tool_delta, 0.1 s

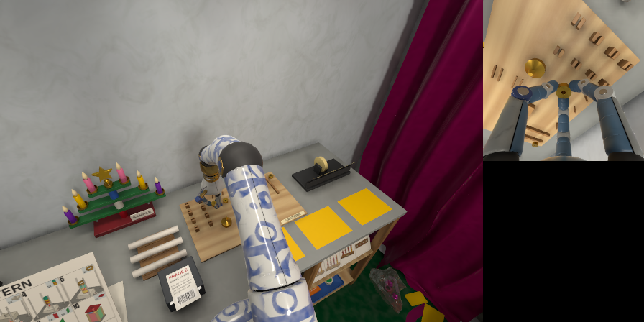R -111 768 637, 0 100 0, -53 0 85, 19, tips 0 -18 147, 16 9 146, -15 9 146. Base. Camera 857, 0 65 76, 100 0 0

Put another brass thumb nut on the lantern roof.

R534498487500500481486t500509496i490494495m511493494
